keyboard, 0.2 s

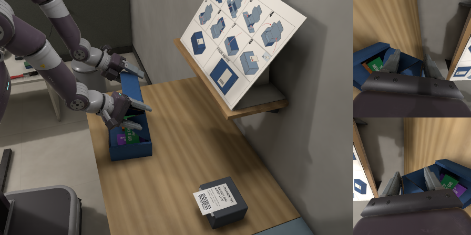R -80 652 671, 79 56 25, -44 80 -42, 61. L -124 654 881, 81 58 9, 59 -79 -19, 61. Base. Camera 846, 4 69 72, 100 -5 0

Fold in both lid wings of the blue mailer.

R> a30 f8 s7 x4 L> a30 f8 s6 x4
